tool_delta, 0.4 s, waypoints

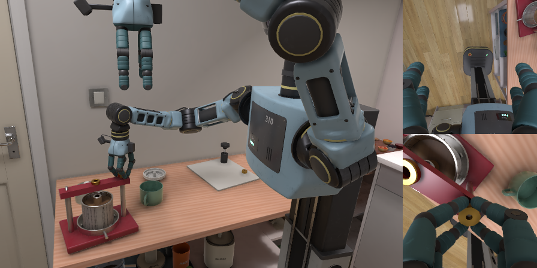R -263 480 940, 0 100 0, 34 0 94, 1, tips 19 -9 130, 19 9 131, -19 8 130, -19 -10 131. L -118 75 531, 0 100 0, -24 0 97, 112, tips 19 66 131, 19 -66 131, -19 -66 131, -19 66 131. Base. Camera 1490, 2 32 95, 100 -5 0

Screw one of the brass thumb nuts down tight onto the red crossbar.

R499500500500500528502t500499500i500501500m500501501r500501500 L500500500500500500500 B500500500
